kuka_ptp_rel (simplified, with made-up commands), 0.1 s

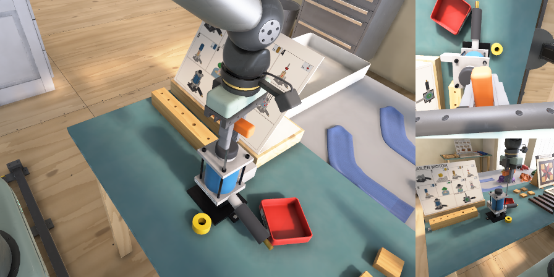R joints 8 17 -4 106 1 57 69, 500 -87 1090, 0 0 -100, -99 -15 0, 19. Torso joints 575. Camera 200 -342 1474, 49 51 -71, 78 -62 9

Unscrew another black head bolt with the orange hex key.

PTP_REL {A1 1.59, A2 0.00, A3 1.82, A4 0.00, A5 -0.58, A6 0.11, A7 -11.68}
GRIP(0.0)
